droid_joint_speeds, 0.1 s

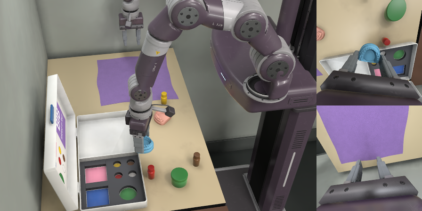R joints 32 42 17 99 0 22 59, 398 -399 111, 1 0 -100, 100 -2 1, 44. L joints -4 35 28 98 1 19 -19, 430 164 104, -1 0 -100, 37 93 -1, 61. Torso joints 760. Base. Camera 530 1082 1088, -12 -73 -67, -99 16 0

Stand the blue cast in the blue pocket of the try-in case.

[0.00, 0.00, 0.00, 0.00, 0.00, 0.00, 0.00, 0.54, 0.32, 0.44, -0.29, -0.65, -0.03, 0.47, 0.04, 0.40, 0.000, 0.000, 0.000, 0.00]
